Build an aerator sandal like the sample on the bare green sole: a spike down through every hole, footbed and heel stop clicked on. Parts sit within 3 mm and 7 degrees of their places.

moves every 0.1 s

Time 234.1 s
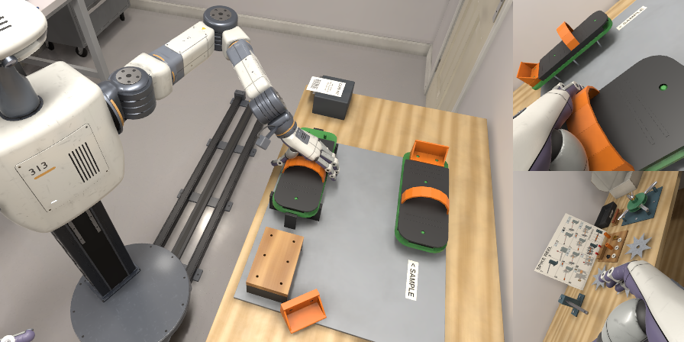C550 R420638277597520513507529405096t515488623i521606624m504606625r487607622l472604602e308671281 L528702420502600497405503532096t514536607i521371608m504371609r487371606l470378588e472646506

hold
L499495499
hold
hold
hold
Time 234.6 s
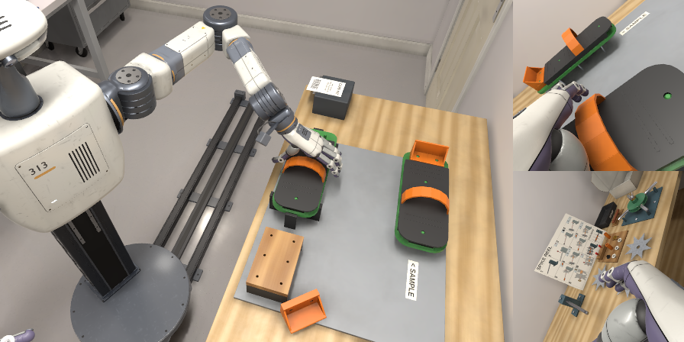C550 R420637277597520513507529405096t515488623i521606624m504606625r487607622l472604602e308671281 L529699419504600497405504532096t515537606i521370607m504369609r487369604l469375583e472646506

L500500500
Lt500495505i500507506m500506505r500505504l502504505
hold
Li500507505m500506504r500504504l501504505
Lt500497503i500507505m500506504r500504504l501505505
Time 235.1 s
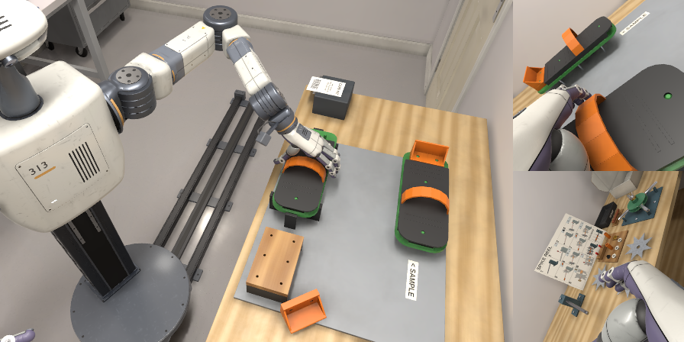C550 R420637277597520513507529405096t515488623i521606624m504606625r487607622l472604602e308671281 L529699419504600497405504532096t515532611i521377613m504376613r487374609l471379588e472646506

Lt500497502i500506504m500505504r500504504l501505505
Lt500497502i500505504m500504504r500505504l501504504
Lt500497502i500505504m500505504r500506504l501503503
Lt500497502i500505503m500505503r500506504l500504504
Lt500497502i500507504m500506504r500505504l500505504
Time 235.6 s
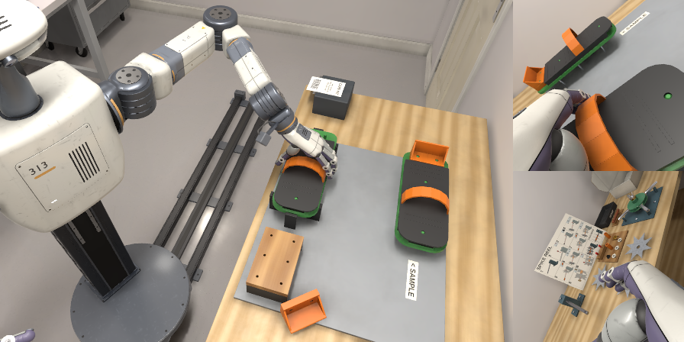C550 R420637277597520513507529405096t515488623i521606624m504606625r487607622l472604602e308671281 L529699419504600497405504532096t515527615i521386620m504384620r487383615l472386595e472646506

Lt500496502i500507503m500505503r500505503l500505504
Lt500495503i500502501m500505503r500505503l500505503
Lt500495503i500499499m500505503r500506503l500505503
Lt500496503m500505503r500505503l500505504
Lt500496502m500505502r500504503l500505504
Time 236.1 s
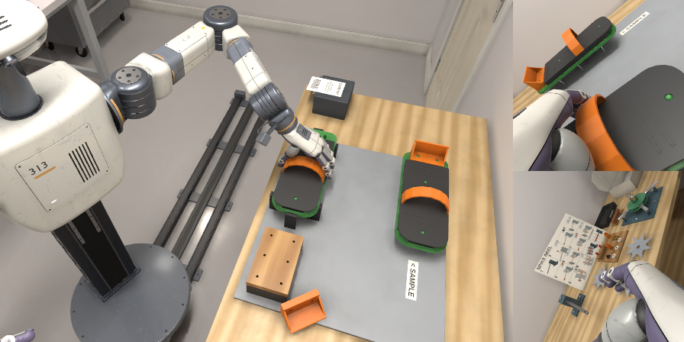C550 R420637277597520513507529405096t515488623i521606624m504606625r487607622l472604602e308671281 L529699419504600497405504532096t515520619i521388620m504391625r487390620l472394601e472646506

Lt500495502m500506501r500504502
Li500501500m500502500r500504501l500502501
Lt500492502i500504501m500503500
Lt500487504i499506503m500505501
Lt499488503m500507501
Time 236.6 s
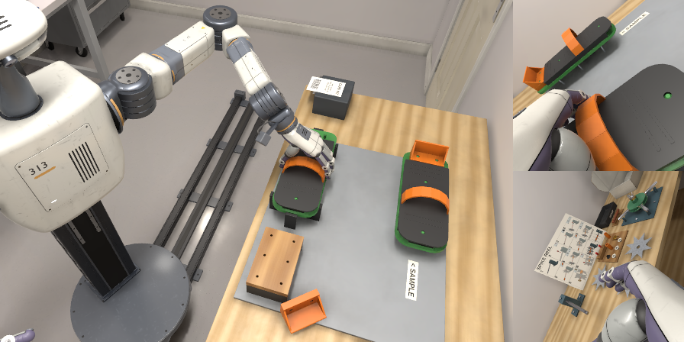C550 R420637277597520513507529405096t515488623i521606624m504606625r487607622l472604602e308671281 L529699419504600497405504532096t516516621i521389621m504391624r487391620l472400604e472646506

L501498500498499500500
L501498500497499501500t499490502i500506502
Re500500501 L502497501497500501500t499491502e496504503
L501497501498500501500
L501498500
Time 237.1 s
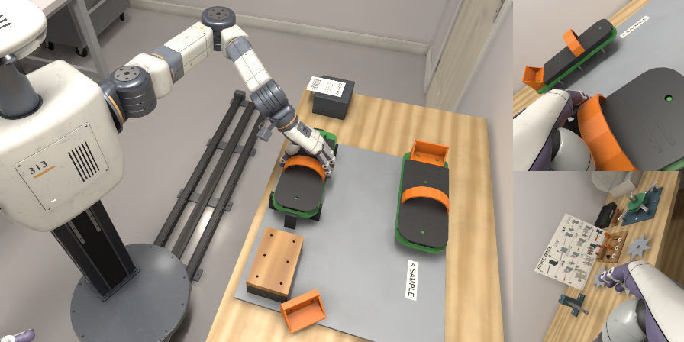C550 R420637277597520513507529405096t515488623i521606624m504606625r487607622l472604602e308671281 L529698419502600493405504532096t515515621i522389621m504391624r487390620l472400604e470646507

hold
hold
hold
L500496500
L500492500
L500490500t499492501m501508501r501505501
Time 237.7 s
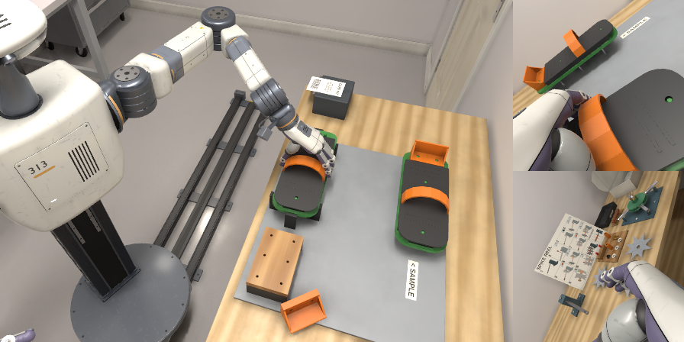C550 R420637277597520513507529405096t515488623i521606624m504606625r487607622l472604602e308671281 L529697419502600493405504532096t516515621i522389621m504391624r487390620l472400604e470646507

L500491500
L500494500
Lt496493502r501504501
hold
hold
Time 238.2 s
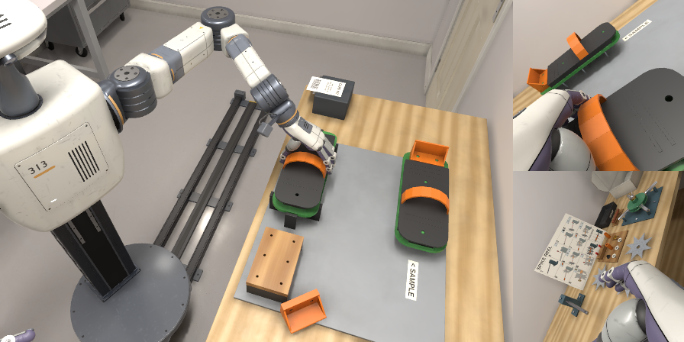C550 R420637277597520513507529405096t515488623i521606624m504606625r487607622l472604602e308671281 L529694419502600493405504531096t515516621i521390621m504392624r488391620l472399604e470646507

L500501500499500500500
L499503500499501500500
L499505500499502500500
L499507501499502500500
L500507501t499492501i499504501r500503501
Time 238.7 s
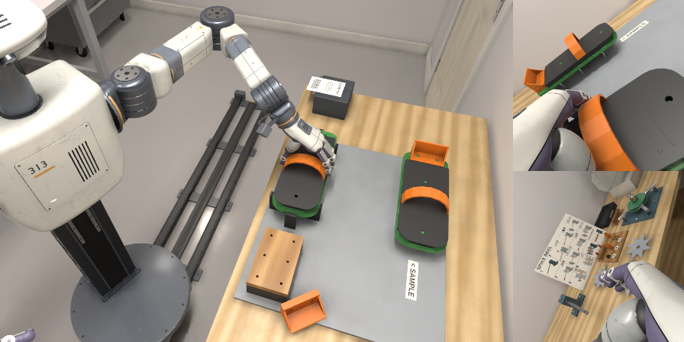C550 R420637277597520513507529405096t515488623i521606624m504606625r487607622l472604602e308671281 L529696419502600492406504533096t515516621i521390621m504391624r488391620l472399604e470646507

L500506501
L500504499
L500503499
Lt497494501i500505502r500505502
hold
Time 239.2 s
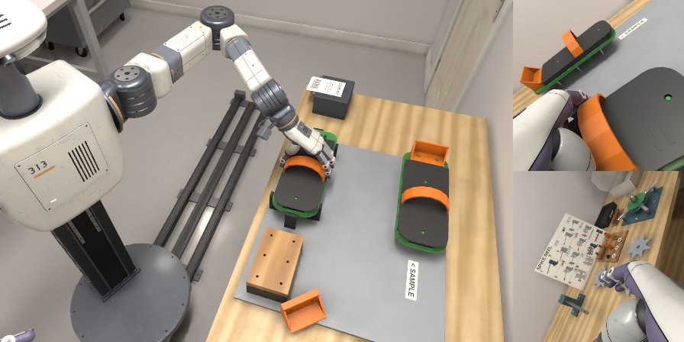C550 R420637277597520513507529405096t515488623i521606624m504606625r487607622l472604602e308671281 L529698419502600492406504533096t516515621i521389621m504391624r487391620l472399604e470646507

L500500500
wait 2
Lt498497501i500502501m500504501r501503501l500499499
Lt501500500i500501500m500501500r500501500l500501500
L500501500503499499500t500502499i500498499m500498499r500498499l500498499
L500502499505498498500t500504498i500496497m500496497r500495497l499495497
L500503499505498498500t499508495i500488491m500486490r500489493l499484489
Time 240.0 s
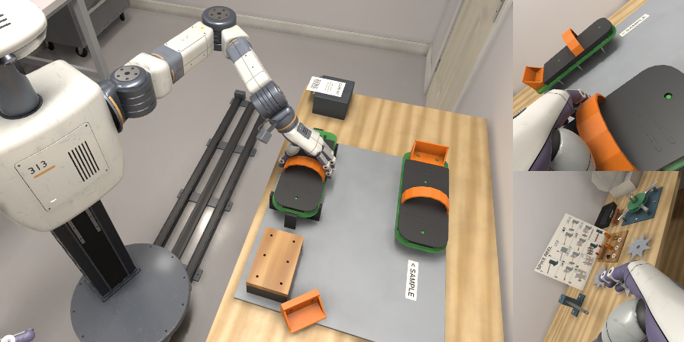C550 R420637277597520513507529405096t515488623i521606624m504606625r487607622l472604602e308671281 L529699419503600496405504532096t516519619i521386619m504388622r487387618l472398604e471646506

L499504499t500517488i500484488m500483487r500486490l498478482
L498508501t499513489i500489492r500490492l498481484
L497510501t499509493r500491493
L498513501l499497496
L499513500
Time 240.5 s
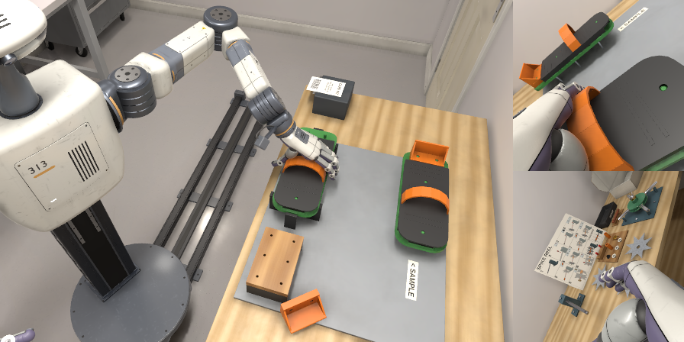C550 R420637277597520513507529405096t515488623i521606624m504606625r487607622l472604602e308671281 L528703420504600497405505531096t515534608i521373609m504372610r487372607l470378587e472646506

L500514501
L500518502
L501523502
L501528503t501499500i500500501
L501530503
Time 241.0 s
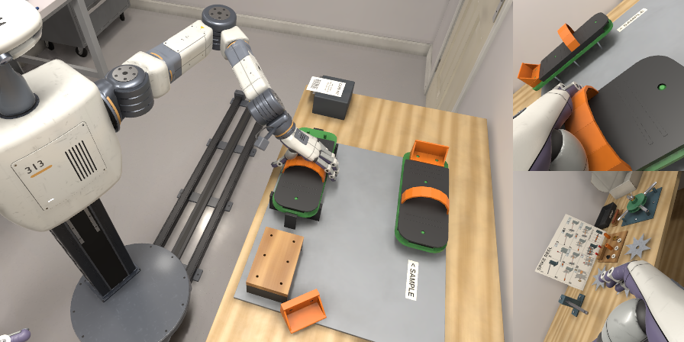C550 R419637277597519513507529405096t515488623i521606624m504606625r487607622l472604602e308671281 L528704419504600496405505532096t514535607i521371608m504372610r487371607l471379589e472646506

L501532504
Lt502498502
Lt503497502i500503502
Lt503497502i500504503
L502532504t503497502i500505503
Lt503496503
L502530504t503499501i501502501m500497498r500498498l499496495
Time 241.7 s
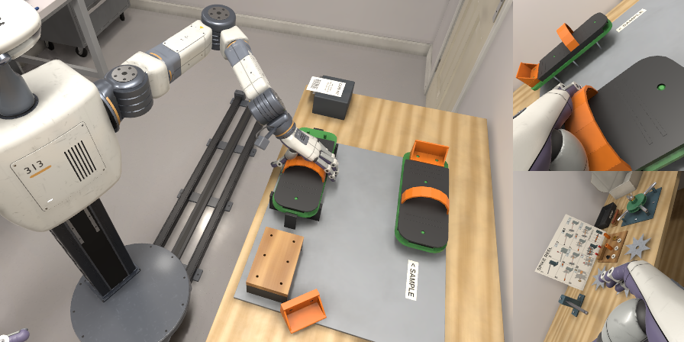C550 R419637277597519513507529405096t515488623i521606624m504606625r487607622l472604602e308671281 L528704419503600495405505532096t514535607i521372608m504372610r487371607l471379589e472646506

L502526504t503499500
L502519503i501500500
L502511502
L502503501
L502495500l499498497
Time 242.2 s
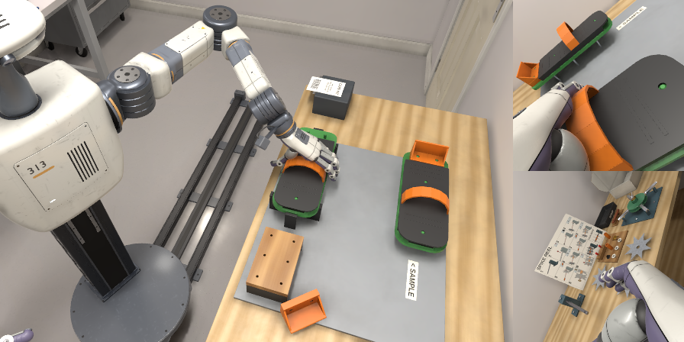C550 R420637277597520513507529405096t515488623i521606624m504606625r487607622l472604602e308671281 L528703420503600497405503532096t516536606i522371608m504370608r487369605l470377586e472646506

L503490499i499500500
L503487498
L502489498
Lt499500500i500499499
Lt498501499
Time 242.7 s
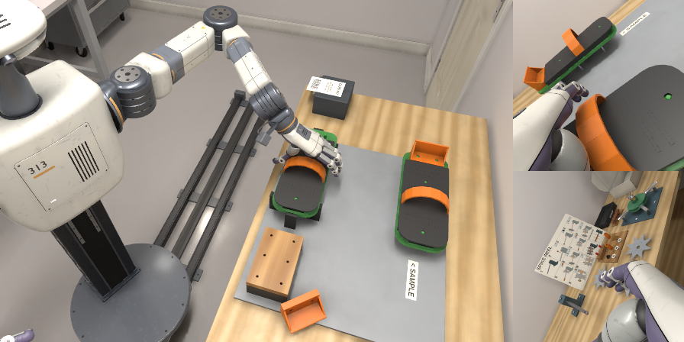C550 R420637277597520513507529405096t515488623i521606624m504606625r487607622l472604602e308671281 L529699419504600497405504531096t517535607i521371607m504369608r487369605l470377586e472646506

Lt498502499
hold
Lt500497504i500505505m500505505r500505505l502505506
Lt500496505
Lt500496504i500505504m500506504r500506505l501505505
Lt500496503i500506504m500506504r500507505l500505505
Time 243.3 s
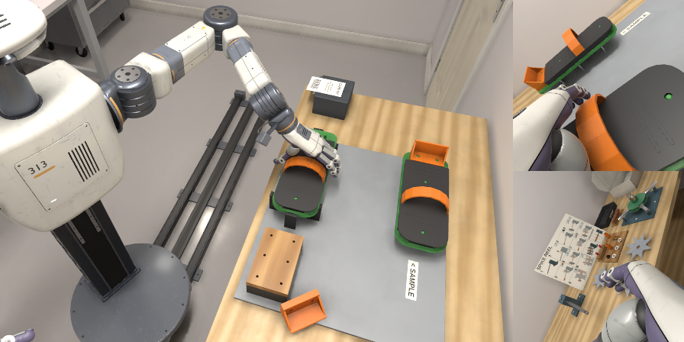C550 R420637277597520513507529405096t515488623i521606624m504606625r487607622l472604602e308671281 L529699419504600497405504531096t515532611i521375611m504374613r487374610l472384593e472646506

Lt500497502i500505504m500506504r500506504l500505504
Lt500497503m500505504r500506504l500505504
Lt500497502i500504503m500505503r500505504l500505503
Lt500496502i500505504m500505504r500505503l500505504
Lt500496502i500505503m500505503r500505503l500505503
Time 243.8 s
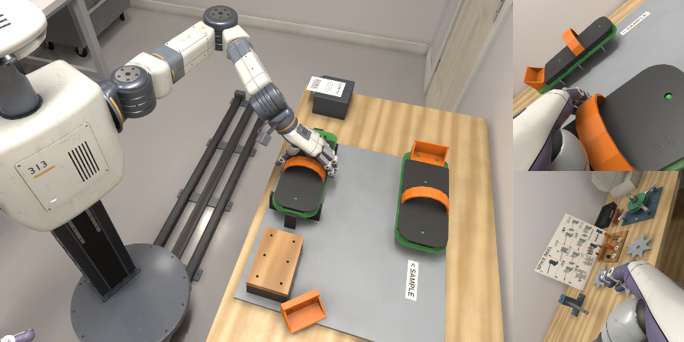C550 R420637277597520513507529405096t515488623i521606624m504606625r487607622l472604602e308671281 L529699419504600497405504531096t515527615i521382617m504383619r487384616l472392599e472646506

Lt500495503i500505503m500504503r500506503l500504503
Lt500495503i500506504m500505503l500504503
Lt500495503i500504503m500504503r500504503
Lt500495503i500506503m500505503r500503502l500503502
Li500501500m500505502r500504502
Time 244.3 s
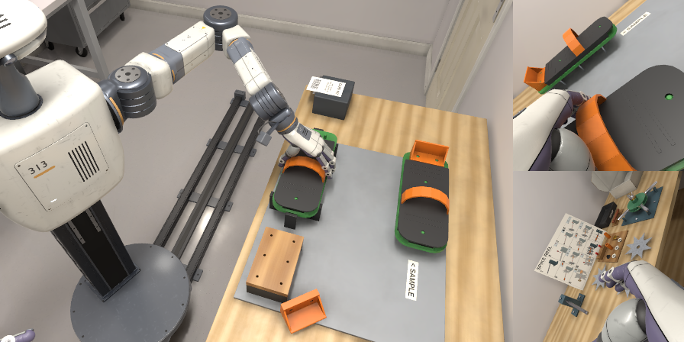C550 R420637277597520513507529405096t515488623i521606624m504606625r487607622l472604602e308671281 L529699419504600497405505531096t515519619i521387621m504390624r487390620l472398603e472646506

Lt500496503m500506502r500506501
Lt500497501i500503501m500501500r500501500l500499500
Lt500491502i500507503m500502500
Lt501485504i500510504m500504501
Lt500487503i500510504m500506501r500502501
L500500500499500500500i500511504r500503501
L500499501498500501500
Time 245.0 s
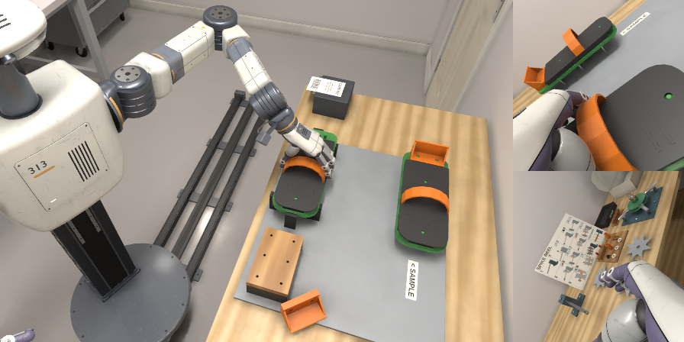C550 R420637277597520513507529405096t515488623i521606624m504606625r487607622l472604602e308671281 L529699419504600497405505532096t515515621i521388621m504391624r487390620l472399604e472646506

L501498500497500501500i500511504r500504501
L501497500497499501500
hold
L500497500
hold
hold
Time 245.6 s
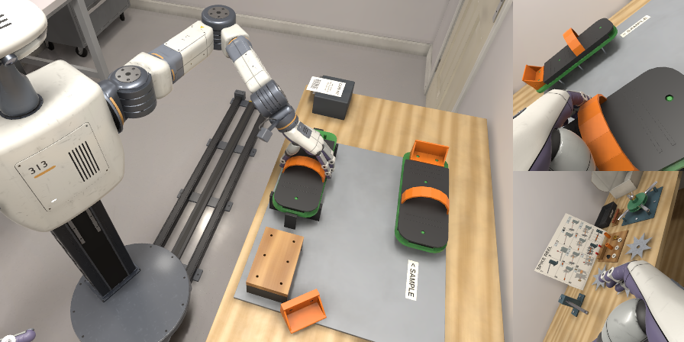C550 R421637277597520513507529405096t515488623i521606624m504606625r487607622l472604602e308671281 L529698419502600493405504531096t515515621i522389621m504391624r487391620l472399604e470645507

hold
L500500499502500499500
L500502499504500498500t499490502i498511503r501504501
L500502499
hold
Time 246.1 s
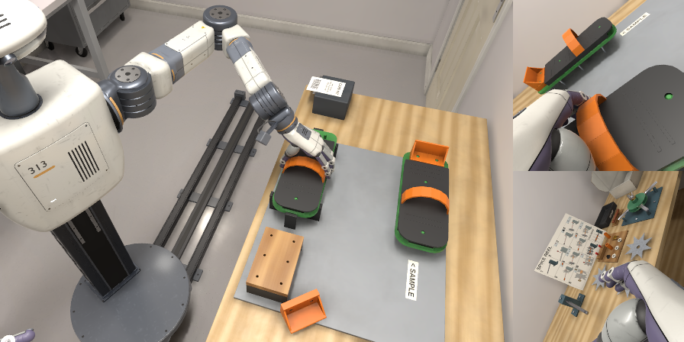C550 R420637277597520513507529405096t515488623i521606624m504606625r487607622l472604602e308671281 L529699419504600497405504532096t515515621i521390621m504391624r488391620l472399604e472645506

hold
L500502500t500493502i500507503m501505501r500503501
Lt500498501i500502501m500502500r500501500l500499500
Lt500501499i500499499m500499499r500499499
L500500500t500502498i500498498m500496498r500497498l500498499
L500494500t500504497i500495497m500495497r500495497l500496498
L500484500t499507496i500492495m500491495r500492495l500487491e501503500
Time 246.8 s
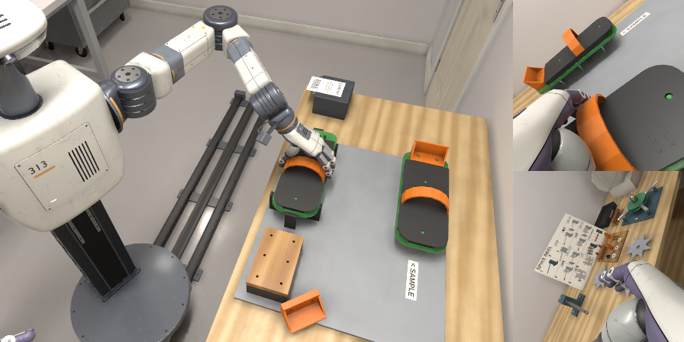C550 R420637277597520513507529405096t515488623i521606624m504606625r487607622l472604602e308671281 L529698419504600497405504531096t515519619i521387619m504387622r487388618l472396603e472645506

L500473500t498505497i500496498m500494496e500504500
L500465500
L500461500t501501499l500497497
L500461500
L500465500
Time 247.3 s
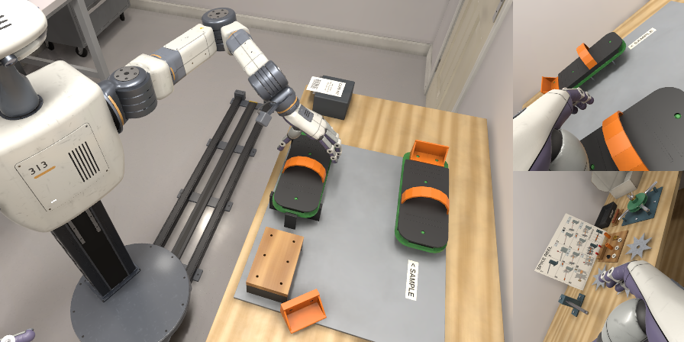C550 R420637277597520513507529405096t515488623i521606624m504606625r487607622l472604602e308671281 L529682419504600497405505531096t515524616i521382617m504381618r487382614l472385594e472646505

L500473500
L500485500
hold
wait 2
L500500500t500500501
Lt500497502i501503502m501502501r500509503l500501501
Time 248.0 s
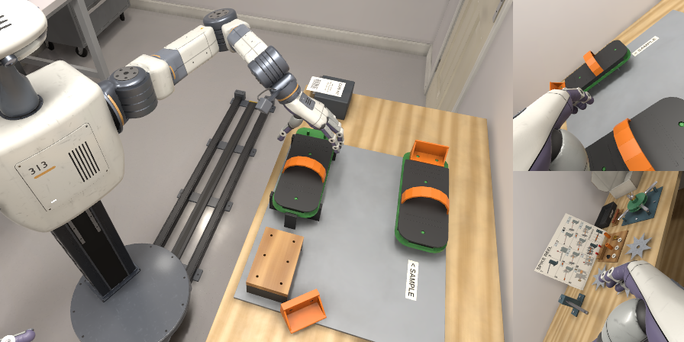C550 R420637277597520513507529405096t515488623i521606624m504606625r487607622l472604602e308671281 L529675419504600497405505531096t515524616i521382617m504381618r487381614l472385594e474646505

Lt501494505i502507505m501506504r500543502l501519511
Lt503490506i502510506m502510506r501571478l505558507
Lt502491505i502509505m502510506r502562456l507572479
Lt499493503r501534456l505552456
Lr501509476l503519463
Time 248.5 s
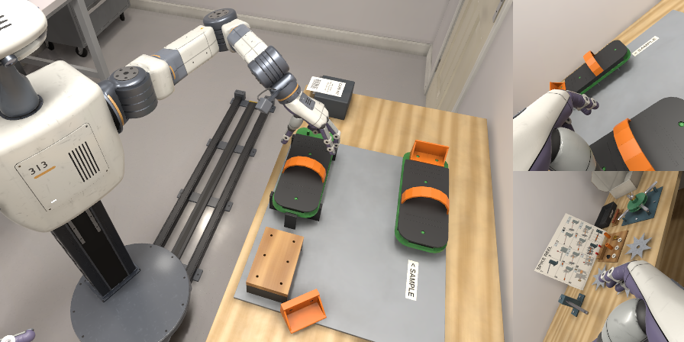C550 R420637277597520513507529405096t515488623i521606624m504606625r487607622l472604602e308671281 L529675419504600497405505531096t517514623i524393624m506393625r489458578l478460579e474646505

Lm500501500r501502490l500502482
Lr501500495l501500498
L500502495500501501500t500487501i500512501m500512499r500499496l500499497
L500505485499504502500t500487501m500512500
L499509471498509503500t500487501i500513500m500512500
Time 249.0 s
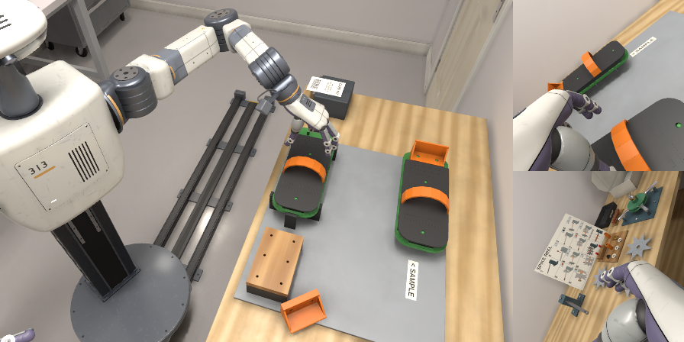C550 R420637277597520513507529405096t515488623i521606624m504606625r487607622l472604602e308671281 L529675417503600496406504533085t515503625i524404626m506403625r490460567l478461561e475646503

L499513457496513504500t500493499i500511500m500513500
L499515449496515505500t500495499i500512500m500512500
L499515446495515505500t500490499i500512500m500512500
L499515447495515505500t500489500i500505500m500505500
L499515447495515505500t500490500i500505500m500505500e526499469
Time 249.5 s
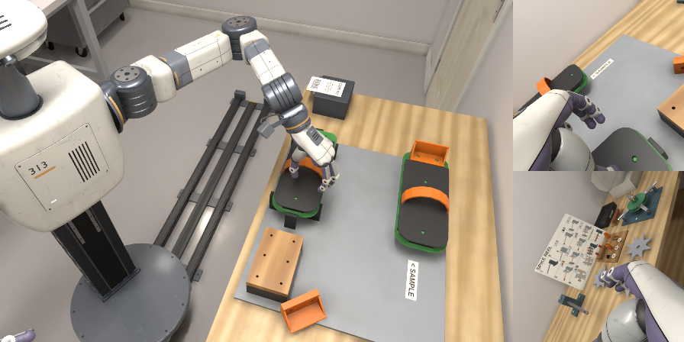C550 R420637277597520513507529405096t515488623i521606624m504606625r487607622l472604602e308671281 L528682393493599490416500554054t515489624i524421625m506420625r490459566l478460560e488646491

Re499500501 L499516447495516505500t500496500m500504500e526498466
L499516446495516505500t500502500i500501500m500501500
L499516446495515505500t500496500i500503500m500502500r500500499l501500499
L499516446495515505500t500498500i500501500m500501500
L499516446495515505500t500494499i500503499m500503499
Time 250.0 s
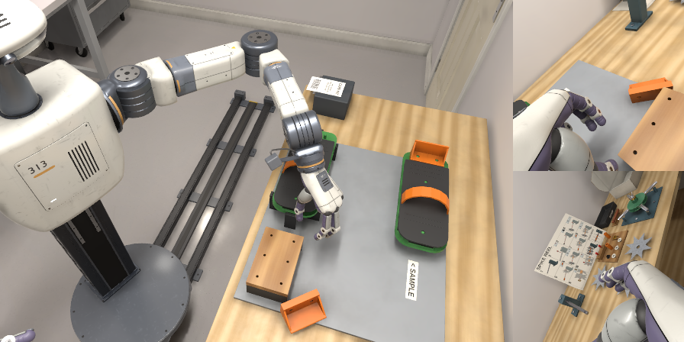C550 R420637277597520513507529405096t515488623i521606624m504606625r487607622l472604602e308671281 L527690367481597486433497575044t515483624i524424625m506423625r490460566l479460559e500647473

L499515447495516505500t499500500i500499500m500500501
L499515445495516505500t500501500m500499500r500500501
L499516445495515505500
L499515451495513505500t500501500e509512454
L499512461496511504500e505509463
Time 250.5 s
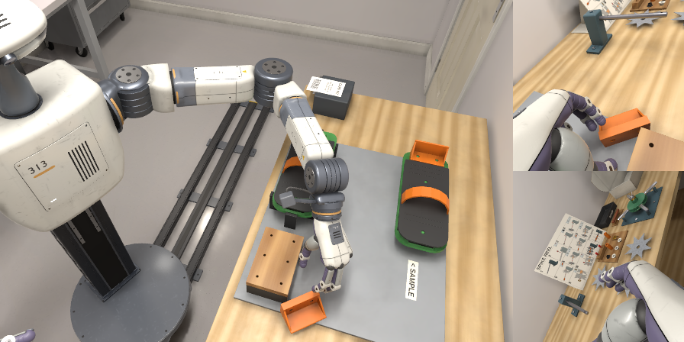C550 R420637277597520513507529405096t515488623i521606624m504606625r487607622l472604602e308671281 L525698341468594486455498589045t515483624i524423625m506423625r490460566l479460559e507652449

L499507476497507502500
hold
L500500498
hold
hold
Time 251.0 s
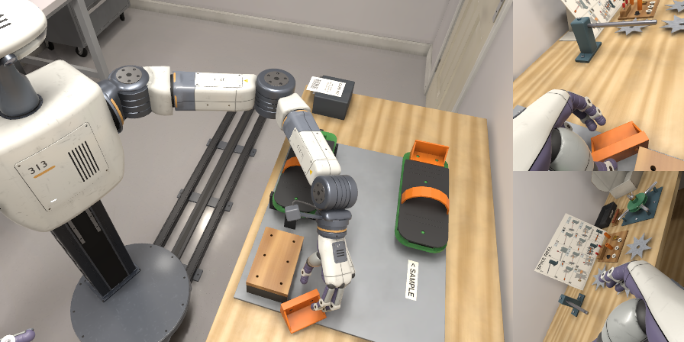C550 R420637277597520513507529405096t515488623i521606624m504606625r487607622l472604602e308671281 L525699335465593485461500592045t515483624i524423625m506423625r490460566l479460559e508654442

L496510498
L493520497
L490527496
L491525496
L493517497
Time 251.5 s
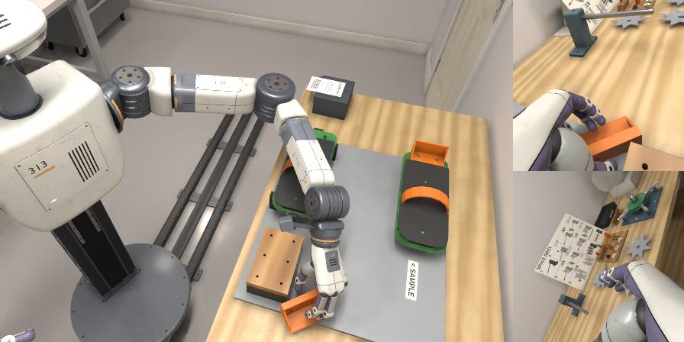C550 R420637277597520513507529405096t515488623i521606624m504606625r487607622l472604602e308671281 L522708333465593485461500592045t515483624i524423625m506423625r490460566l479460559e507657442

hold
hold
hold
hold
Lt500495500i500505500m500504500
hold
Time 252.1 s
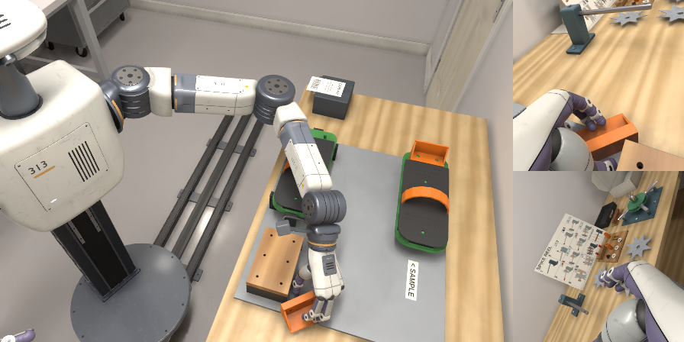C550 R420637277597520513507529405096t515488623i521606624m504606625r487607622l472604602e308671281 L521710333466593485461500592041t515481624i524426625m506425625r490460566l479460559e507658442

Li500505500m500504500
Lt500496500i500505500m500504500
Lt500496500i500505500m500504500
Li500505500m500504500
Lt500496500i500505500m500504500
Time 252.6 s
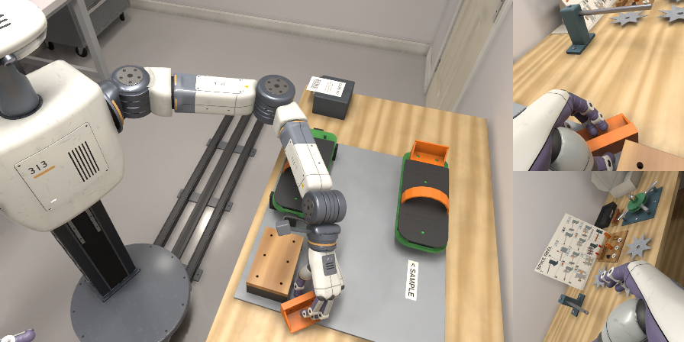C550 R420637277597520513507529405096t515488623i521606624m504606625r487607622l472604602e308671281 L521710333466593485461500592028t515475624i524434625m506431625r490460566l479460559e507658442

Lt500496500i500505500m500504500
Lt500496500i500505500m500504500
Lt500496500i500506500m500504500
Lt500496500i500506500m500504500
Lt500496500i500506500m500504500
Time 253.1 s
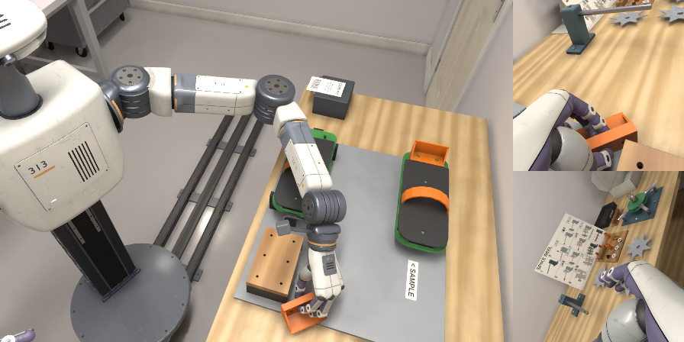C550 R420637277597520513507529405096t515488623i521606624m504606625r487607622l472604602e308671281 L521710333466593485461500592015t515470625i524442626m506437625r490460566l479460559e507658442

Lt500495500i500506500m500504500
Lt500500499i500501499m500504500
Lt500501499m500505500
Lm500505500
Lt500498500i499501500m500499500
